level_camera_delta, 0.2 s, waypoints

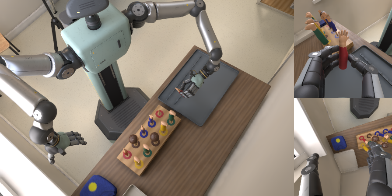R -403 992 250, 0 100 0, 77 0 64, 126, tips 0 -75 145, 23 74 147, 0 74 147, -23 74 147. L 133 1307 669, -75 46 -47, -32 37 87, 19, tips 0 20 145, 23 -17 147, 0 -17 147, -23 -16 147. Base. Camera 1454, -6 90 44, 100 6 0

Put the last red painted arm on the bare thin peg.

R500500500i500500500m500500500r500500500 L468492483498488516485t500487495i500508497m500506498r500508497 B500500500
